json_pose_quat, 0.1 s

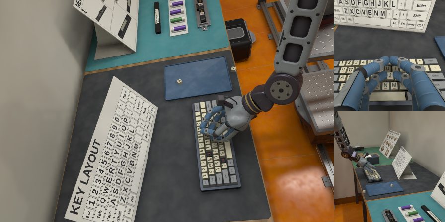R 742 457 55, 75 0 -66, 0 -100 0, 0, tips 18 -6 147, 18 7 147, -18 15 147, -18 -12 147. Base. Camera 736 840 731, 16 -57 -81, -98 3 -21
{"arm": {"position": [0.742, 0.457, 0.055], "rotation": [0.001, -0.911, 0.003, -0.412], "gripper": 0.000, "thumb": [0.018, -0.006, 0.147], "index": [0.018, 0.007, 0.147], "middle": [-0.018, 0.015, 0.147], "ring": [-0.018, -0.012, 0.147]}, "base": [0.000, 0.000, 0.000]}

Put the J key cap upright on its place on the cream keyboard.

{"arm": {"rotation": [0.001, -0.912, 0.003, -0.411], "gripper": 0.011, "thumb": [0.018, -0.017, 0.147], "index": [0.018, 0.017, 0.146], "middle": [-0.018, 0.019, 0.146], "ring": [-0.018, -0.018, 0.146]}}
